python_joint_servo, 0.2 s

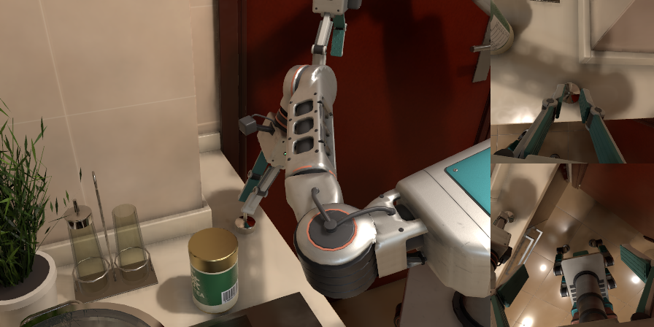R joints 128 8 -101 84 -90 108 -142, 495 8 294, 0 0 -100, 0 -100 0, 144. L joints 70 36 -66 114 103 -139 151, 581 230 74, 37 19 -91, 55 -83 5, 26. Torso joints 250. Camera 288 930 629, 34 -78 -52, -92 -39 0
right.servo_j([2.241, 0.131, -1.754, 1.462, -1.577, 1.886, -2.476])
right.gripper.move(0.144)
left.servo_j([1.222, 0.631, -1.152, 1.994, 1.794, -2.418, 2.643])
left.gripper.move(0.026)
torso.move(0.250)

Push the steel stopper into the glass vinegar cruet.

right.servo_j([2.240, 0.131, -1.755, 1.461, -1.576, 1.886, -2.476])
left.servo_j([1.277, 0.624, -1.133, 1.854, 1.980, -2.383, 2.612])
